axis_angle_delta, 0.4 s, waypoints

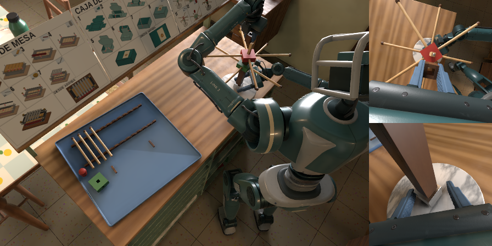R 498 119 860, 3 85 -52, 100 -4 0, 67. L 479 142 1187, 22 -25 -94, -74 -67 0, 25. Base. Camera -382 544 1916, 53 -10 -84, -11 -99 4

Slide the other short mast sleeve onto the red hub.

right position: -0.2 -0.4 -2.6; rotation: -1.00 0.02 0.06 3.3
left position: 1.9 -2.5 -0.9; rotation: -0.24 0.09 -0.97 0.4; gripper: 0.0
base: 0.0 0.0 0.0
